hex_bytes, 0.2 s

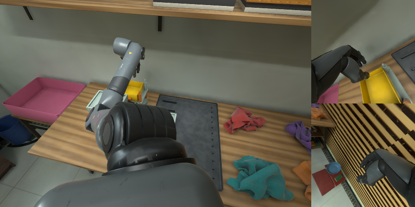R 420 414 -579, -1 100 3, 97 0 23, 28, tips 17 24 124, 25 69 125, 6 68 125, -13 41 67. L -117 494 743, -1 100 -3, -14 -4 -99, 28, tips 17 -24 124, 26 -69 124, 6 -69 124, -13 -41 65. Base. Head 80 45. Camera 750, 0 71 70, 100 0 0

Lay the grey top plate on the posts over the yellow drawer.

800800800800800800B6A8008008008008008008008008008008008009187F67557BC81F6C3B3080080080080080080080080080080180580C800800800800800
